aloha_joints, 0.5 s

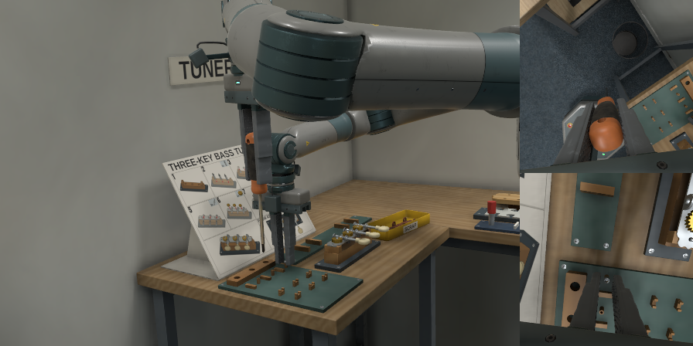R joints 76 10 -92 81 -103 84 -10, 622 26 31, 0 0 -100, -99 14 0, 18. L joints 97 63 -79 118 101 -104 111, 502 350 300, -1 0 -100, 80 -59 0, 33. Torso joints 787. Base. Camera 67 1153 475, 47 -86 -19, -88 -46 -6
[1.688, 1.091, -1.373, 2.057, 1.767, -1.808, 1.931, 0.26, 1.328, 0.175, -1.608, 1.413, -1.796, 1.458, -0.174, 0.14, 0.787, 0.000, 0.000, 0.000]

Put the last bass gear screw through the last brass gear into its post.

[1.688, 1.091, -1.373, 2.057, 1.768, -1.809, 1.931, 0.18, 1.332, 0.176, -1.609, 1.422, -1.801, 1.460, -0.165, 0.00, 0.787, 0.000, 0.000, 0.000]
